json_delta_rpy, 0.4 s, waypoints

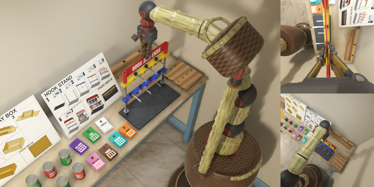R 522 175 372, 0 -1 -100, 98 21 0, 3. Base. Camera -422 840 1481, 52 -35 -78, -54 -84 1

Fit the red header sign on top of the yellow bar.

{"arm": {"position": {"x": -0.4, "y": 0.2, "z": -5.9}, "rotation": {"roll": -0.1, "pitch": 0.0, "yaw": 0.0}, "grip": 0.00}, "base": {"forward": -0.2, "left": 0.1, "turn_left": 0.0}}
